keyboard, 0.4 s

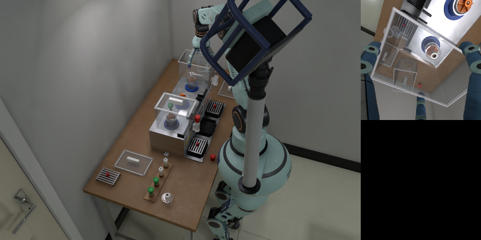R 91 992 1409, 0 100 0, -93 1 36, 139, tips 0 -78 148, 67 39 147, -67 39 147. Base. Camera 2078, -1 72 69, 100 2 0

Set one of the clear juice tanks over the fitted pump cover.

> a1 f35 x15
